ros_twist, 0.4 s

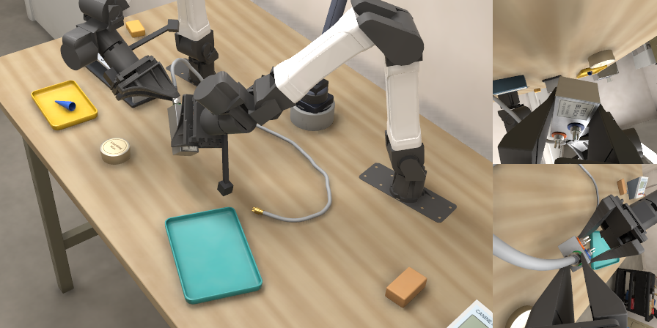R 292 -139 147, -6 78 -62, 21 61 76, 17. L 333 -67 78, 2 -86 -51, 87 -24 43, 45. Camera 1099 814 1013, -56 -52 -65, -68 73 1

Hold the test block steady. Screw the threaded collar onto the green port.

right_twist: {linear: {x: -0.003, y: -0.001, z: -0.009}, angular: {x: 0.78, y: 0.98, z: -1.00}}
right_gripper: {position: 0.014}
left_twist: {linear: {x: 0.000, y: 0.003, z: -0.003}, angular: {x: 0.01, y: 0.01, z: 0.00}}
left_gripper: {position: 0.035}
